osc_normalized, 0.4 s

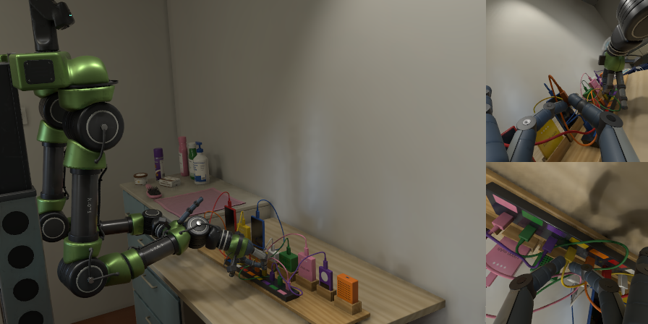R 532 -223 72, 67 5 -74, -48 79 -37, 49, tips 0 -10 145, 12 102 130, -12 9 146. L 450 11 153, 62 -73 30, -46 -64 -61, 48, tips 0 10 146, 12 -103 128, -12 -6 144. Base. Camera -201 -1519 748, 46 86 -23, 88 -48 -5

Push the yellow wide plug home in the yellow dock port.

[0.026, 0.015, -0.027, 0.000, 0.000, 0.000, 0.22, 0.000, 0.000, 0.000, 0.000, 0.000, 0.000, 0.000, 0.008, 0.002, 0.000, 0.000, 0.000, 0.000, 0.000, 0.000, 0.49, 0.000, 0.000, 0.000, 0.000, 0.000, 0.000, 0.000, 0.000, 0.000, 0.000, 0.000, 0.000]
